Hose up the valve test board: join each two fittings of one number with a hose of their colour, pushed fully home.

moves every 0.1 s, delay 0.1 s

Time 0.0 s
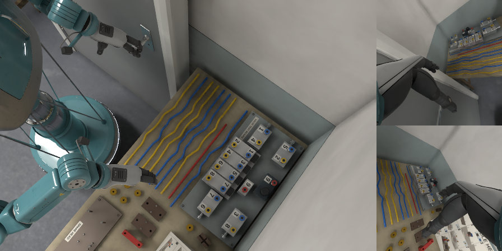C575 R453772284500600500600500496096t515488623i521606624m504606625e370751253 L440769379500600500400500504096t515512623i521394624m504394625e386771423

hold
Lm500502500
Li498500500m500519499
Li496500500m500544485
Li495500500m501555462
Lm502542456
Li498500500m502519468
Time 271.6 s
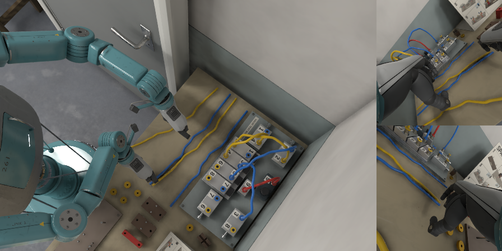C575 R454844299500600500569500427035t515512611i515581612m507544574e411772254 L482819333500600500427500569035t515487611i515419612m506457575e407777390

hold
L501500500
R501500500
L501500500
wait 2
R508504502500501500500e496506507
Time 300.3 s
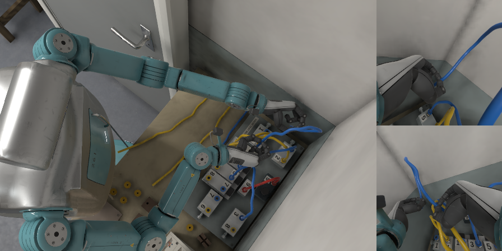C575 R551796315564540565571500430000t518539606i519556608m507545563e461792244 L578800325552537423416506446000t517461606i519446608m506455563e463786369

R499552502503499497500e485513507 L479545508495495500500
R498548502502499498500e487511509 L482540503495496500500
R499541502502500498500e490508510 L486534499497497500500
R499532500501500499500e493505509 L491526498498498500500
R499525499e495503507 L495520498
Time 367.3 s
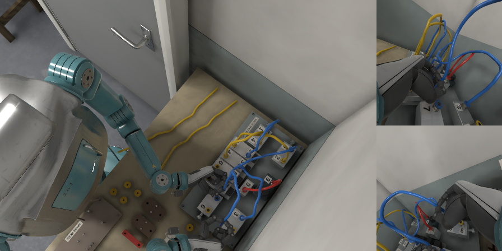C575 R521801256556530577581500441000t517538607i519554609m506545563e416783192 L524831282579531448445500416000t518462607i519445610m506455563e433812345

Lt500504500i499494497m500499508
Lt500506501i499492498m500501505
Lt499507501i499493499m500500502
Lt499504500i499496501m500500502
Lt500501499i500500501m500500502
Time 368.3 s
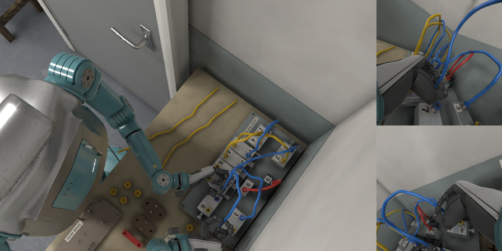C575 R521801256556530577581500441000t517538607i519554609m506545563e416783192 L525829282579532448445500416006t518468607i518438608m506456573e434812345

Lm500500501
Lt500497500i500503500
Lt500495500i501505500
Li501505500
Li501505500
Li501505500
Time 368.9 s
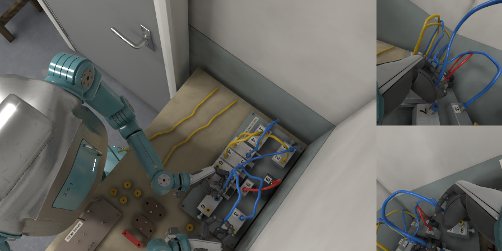C575 R521801256556530577581500441000t517538607i519554609m506545563e416783192 L525829281579532448445500416000t518464607i519442608m506456574e434812345

Li500503500
Lt500498498i500506497
Lt501488493i502513492m500500497
L500501500t502485491i504515490
L500505500i503514491m500500497e503499501
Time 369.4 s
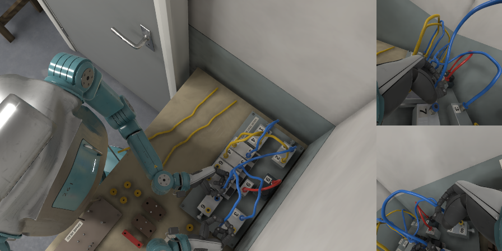C575 R521801256556530577581500441000t517538607i519554609m506545563e416783192 L525829282579532448445500416000t518464606i519445608m506456574e434812345

L499510500i503515491m500500497e503499501
L499510500t502484491i504516490m500500497
Lt502481489i504518488m500500497
R501500500 Lt503479487i505520486m500500497
Lt503477484i505523483m500500497
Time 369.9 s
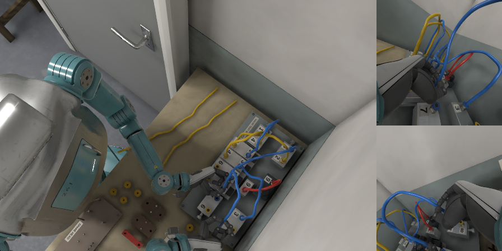C575 R521801256556530577581500441000t517538607i519554609m506545563e416783192 L525830281580531448445500416000t518463605i519446607m507456569e435811345

Lt503474482i506524481m500500497
Lt503473481i506526480m500500497
hold
Lm500499498
Li506526480
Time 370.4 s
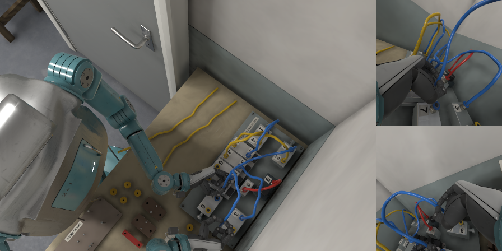C575 R521801256556530577581500441000t517538607i519554609m506545563e416783192 L525830281579531448445500416000t519462604i519445606m507456564e435811345

hold
L500508501
L500513500
L500518499
L499521498
L499518499
L499518502
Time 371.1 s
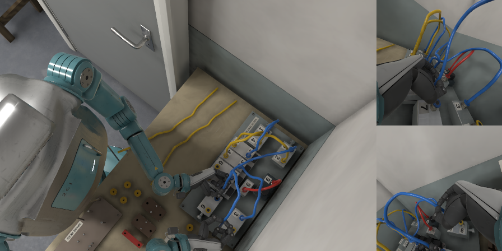C575 R521800256556530577581500441000t517538607i519554609m506545563e416783192 L525832281580530448445501416000t519462604i519445606m507455563e435811344

L499517503i506526481
hold
Lt503475483
L498516502
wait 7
L499508503
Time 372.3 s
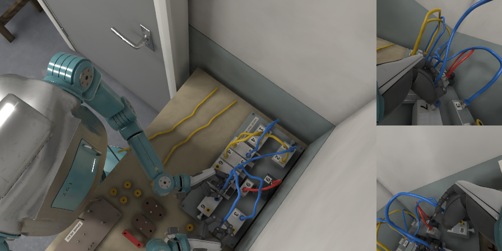C575 R521800256556530577581500441000t517538607i519554609m506545563e416783192 L526833280580531448445501417000t519462603i519446605m507455563e435811343

L500501503
L500499502
L501497501
L501497501
hold
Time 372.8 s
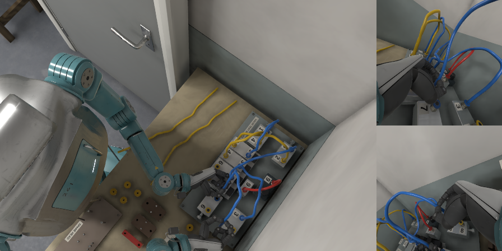C575 R521801256556530577581500441000t517538607i519554609m506545563e416783192 L525832281579532448445500416000t518462604i519446606m507455563e435811344

Lt503477484i505524483m500499499
Lt503480487i505521486m500499498
Lt502482489i504519488
hold
L500500500t502481488i504519487m500501501
Lt502480488i504520487
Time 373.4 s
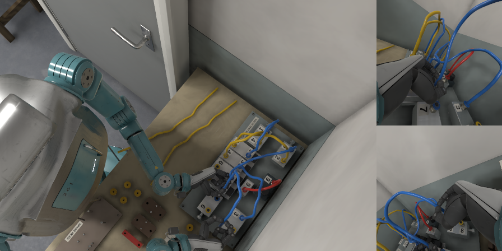C575 R521801256556530577581500441000t517538607i519554609m506545563e416783192 L526831281579531448445500416000t518463605i519446607m507454561e435811344

Lt502480487i504520486
Lt503479487
Lt503479486i505521485
Lt503478486i505522484
Lt503478485
L500502500t503477485
L500503500
L500503500t502483490i504516489m500500502
Lt500496498i501502497m500502507
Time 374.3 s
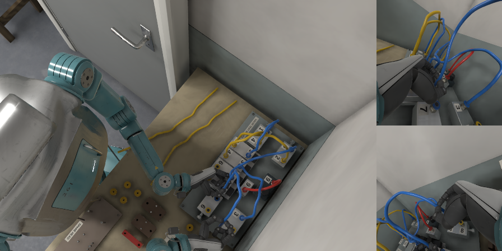C575 R521801256556530577581500441000t517538607i519554609m506545563e416783192 L526832281580531448445500416000t518463605i519446607m507455562e435811344

Lt499507503i499491501m500500508
Lt499509502i498489501m500501506
Lt499510502i498488501m499500506
Lt499505500i499495500
Lt500501500i500499500m500500503
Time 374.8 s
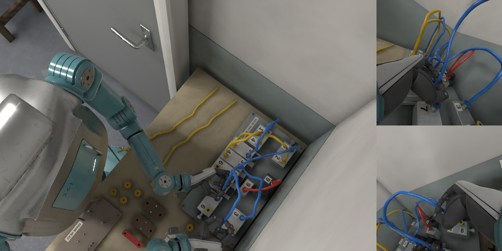C575 R521801256556530577581500441000t517538607i519554609m506545563e416783192 L526832281579532448445500416012t517472607i517434608m506457572e435811344

L499499501
R500501501 L493495504
R500501504 L487488509
R499501511 L486475509
R499503517 L490461508e496501511
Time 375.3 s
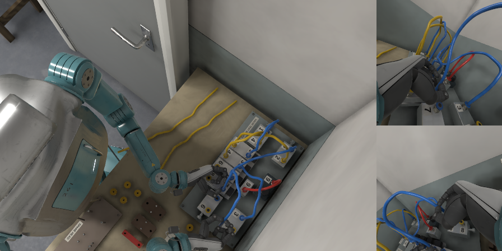C575 R521801257556530577581500441000t517538607i519554609m506545563e416783193 L522828283579532448445500416011t517472607i517434608m506457574e433812346

R500507522 L494451506e502500507
R500510525e506510518 L497446505e505499501
R500514527e505512521 L498444505e513497500
R499519527e500518526 L498444506e528493504
R499524525e495523530 L499449507e533490506
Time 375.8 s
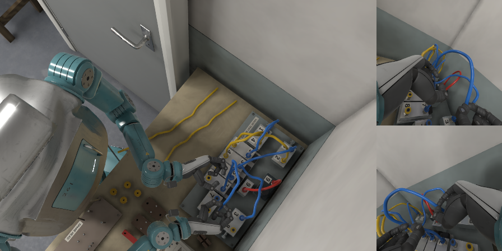C575 R521806270556530577581500441000t517538607i519554609m506545563e418788201 L519801287579532448445500416011t517472607i517434608m506457574e434812350

R500528522 L499456508e525491502
R500532516 L498466509e514495499
R499534511 L498475509e508497500
R499530507 L499485509
R500523504 L499493507
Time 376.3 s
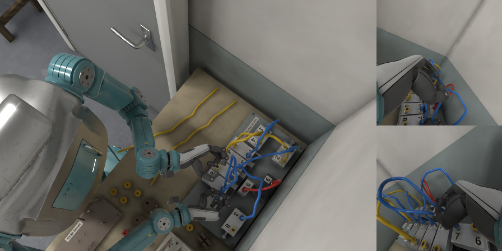C575 R521822279556530577581500441000t517538607i519554609m506545563e415798216 L518782291579532448445500416011t518472607i517434608m506457574e445808351

R500514501
R500506500 L500500501
hold
R500500500
hold
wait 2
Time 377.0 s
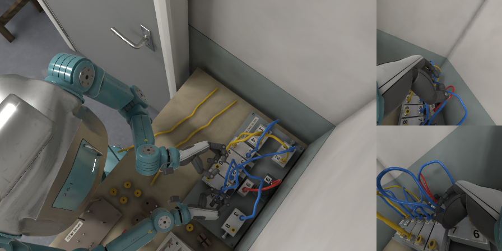C575 R521827280556530577581500441000t517538607i519554609m506545563e413801221 L518782293579532448445500416011t517472607i517434608m506457574e445808352

L499500501
hold
hold
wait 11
R500503499
R500506498
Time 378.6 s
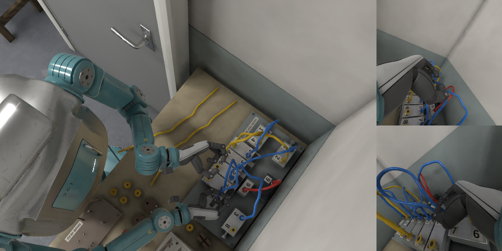C575 R521827279556530577581500441000t517538607i519554609m506545563e413801221 L518782293579532448445500416011t517472607i517434608m506457574e445808352

R500508499
R500506500
R500505500
R501504501
R501503501
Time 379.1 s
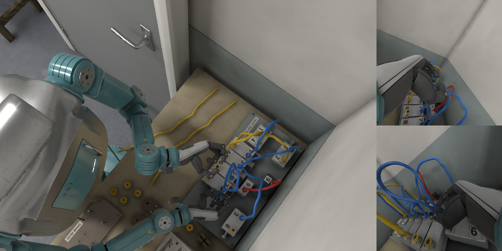C575 R521830279556530577581500441000t517538607i519554609m506545563e412802223 L518782293579532448445500416011t517472607i517434608m506457574e445808352

R501503501t505529476i507472474
hold
R500502501
hold
hold
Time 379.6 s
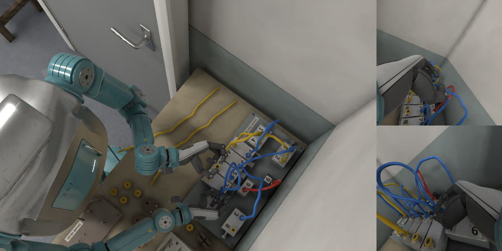C575 R521830280556530577581500441000t517538607i519554609m506545563e412802225 L518781293579532448445500416011t517472607i517434608m506457574e445808352

hold
hold
R499501498t505526479i507474477
R497501496501500499500t504523483i506476481m500501499
R495501493502500498500t503520487i505479485
R493500491502500498500t502517489i504482488
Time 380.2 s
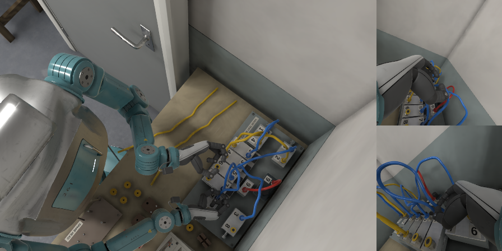C575 R521830279556529577581500441000t517538607i519554609m506545562e411803224 L518782293579532448445500416011t517472607i517434608m506457574e445808352

R492501489502500498500t502516490i504483489
R493501488503501498500t502515491i503484489m500500501
R495502491t502515491i503485489
Rt502514492i503486490
hold
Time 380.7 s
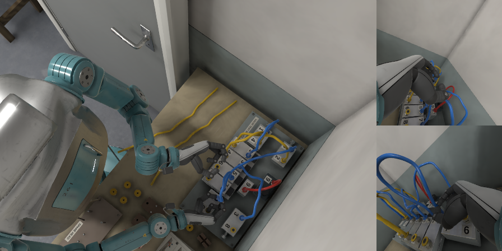C575 R518829276557524578581500441000t518537607i519553610m506546562e406806225 L518782293579532448445500416011t517472607i517434608m506457574e445808352

hold
Rt502513492
Ri503487491
hold
R499504498t503521486i505480484m500499501
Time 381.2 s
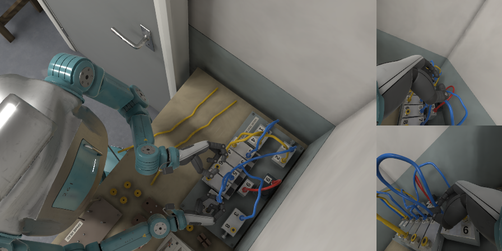C575 R518829275557524578581500441000t518537607i519554610m506546563e406806225 L518782293579532448445500416011t517472607i517434608m506457574e445808352

R499506498t504529477i507473474
R499508498t505531475i508472472
R499509498
R499508497
Rm500501499
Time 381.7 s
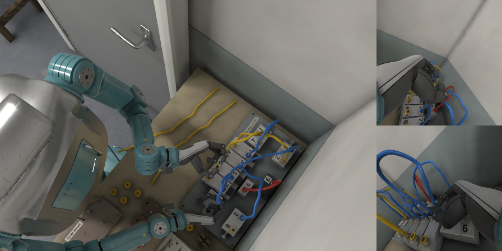C575 R518831276557523579581500441000t518538607i519554610m506545563e405806227 L518782293579532448445500416011t517472607i517434608m506457574e445808352

hold
hold
hold
R499503498
R500502500
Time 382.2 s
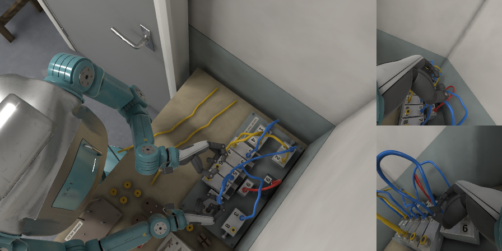C575 R518831276557523579581499441000t518538607i519554610m506545562e405807228 L518782293579532448445500416011t517472607i517434608m506457574e445808352

R500501500t503523483i505478480m500499503
Rt501508494i502494492m500499506
Rt500495500i499506497m500497508
Rt500493501i499508498m500499508
Rt499493501i498508499m500500506
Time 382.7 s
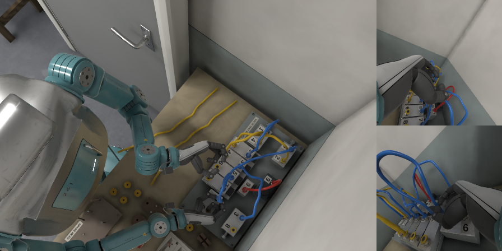C575 R518831276558524578581500441000t518535606i519558607m506543571e405806227 L518781293579532448445500416011t517472607i517434608m506457574e445808352

Rt499496500i499504501
Rt500500499
Ri500499501
R502496502i500499500
R504493504t500502500i500497500
R504495503t500504500i501495500
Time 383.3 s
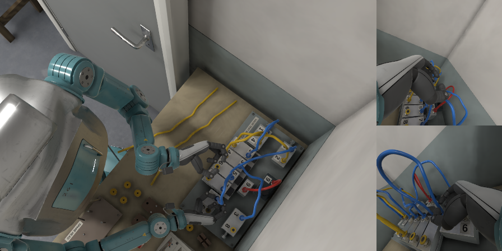C575 R518830276558524578581500441006t518532606i518562608m506544574e406806226 L518781293579532448445500416011t517472607i517434608m506457574e445808352

R502498501i501495500
Rt500503500i501495500
Ri500495500
Rt500502500i500495500
Ri501494499
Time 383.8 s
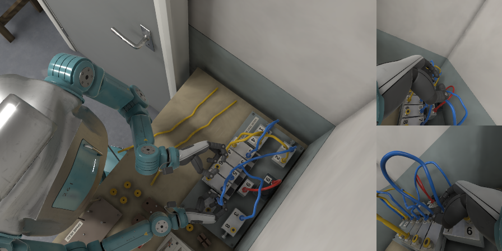C575 R519829277558524578581500441000t518536606i519556608m506544574e407805226 L518782293579532448445500416011t517472607i517434608m506457574e445808352

Rt500499500i500498499
Rt501509495i502490494m500500499
Rt502515491i503485489m500500497
R500501500
R500505500i503486491m500500497
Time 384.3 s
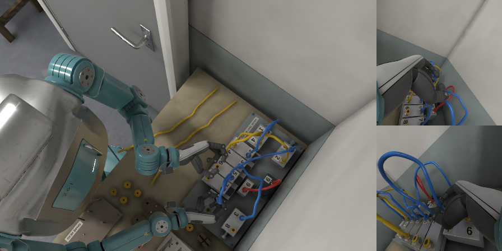C575 R519829277557524578581500441000t518536606i519554608m506544573e407805226 L518782293579532448445500416011t517472607i517434608m506457574e445808352

R500509499m500500497
R499510499t501516492i503484490m500500497
Rt502518490i504482488m500500497
Rt502521488i504480486m500500497
Rt503523485i505478483m500500497
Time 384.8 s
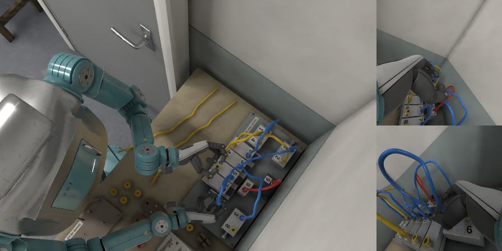C575 R519830277557523578581499441000t518537605i519554607m506544568e406806229 L518781293579532448445500416011t517472607i517434608m506457574e445808352

Rt503525483i505476481m500500497
Rt504527482i506475480m500500497
R500503498m500501498
R500501499t503526483i505475481
R500501499t502520489i504482488m500500502
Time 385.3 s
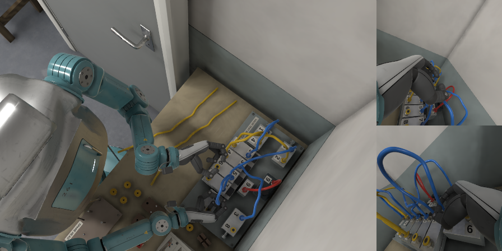C575 R519830277557524578581499441000t519538603i519553606m506544563e407806228 L518782293579532448445500416011t517472607i517434608m506457574e445808352

Rt500506498i501496497m500499507
Rt499496503i499507502m500500508
Rt499494503i499508502m500500507
Rt499493503i498508502m500501504
Rt499496501i499504501
